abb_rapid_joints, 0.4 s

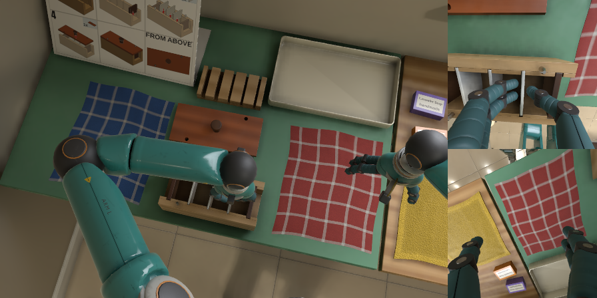R joints 105 34 -82 80 97 -83 -23, 507 -12 166, 0 0 -100, 0 100 0, 126, tips 0 -75 146, 12 74 147, -12 74 147. L joints 53 77 -48 134 -102 90 -5, 324 269 83, -2 4 -100, 30 -95 -4, 13, tips 0 16 145, 12 -15 146, -12 -15 147. Torso joints 464. Base. Camera 129 166 1121, 26 17 -95, 51 -86 -1
T_ROB_R: MoveAbsJ [105.1,34.4,-82.1,80.4,97.5,-83.5,-22.5], vmax, fine, tool0;
T_ROB_R: g_MoveTo 126.1;
T_ROB_R: Set_thumb [0.0,-74.9,145.6];
T_ROB_R: Set_index [11.5,73.6,146.7];
T_ROB_R: Set_middle [-11.5,73.6,146.7];
T_ROB_L: MoveAbsJ [52.7,76.9,-48.4,133.7,-102.3,89.7,-5.3], vmax, fine, tool0;
T_ROB_L: g_MoveTo 13.3;
T_ROB_L: Set_thumb [0.0,15.7,145.2];
T_ROB_L: Set_index [11.5,-14.7,146.5];
T_ROB_L: Set_middle [-11.5,-14.8,146.9];
Set_torso [464.2];
Set_base [0.0,0.0,0.0];

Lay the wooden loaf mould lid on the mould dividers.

T_ROB_L: MoveAbsJ [58.0,80.1,-43.4,135.5,-92.7,93.8,-4.5], vmax, fine, tool0;
T_ROB_L: g_MoveTo 14.1;
T_ROB_L: Set_index [11.5,-14.4,146.5];
T_ROB_L: Set_middle [-11.5,-14.2,146.9];
Set_base [-0.1,0.1,0.0];
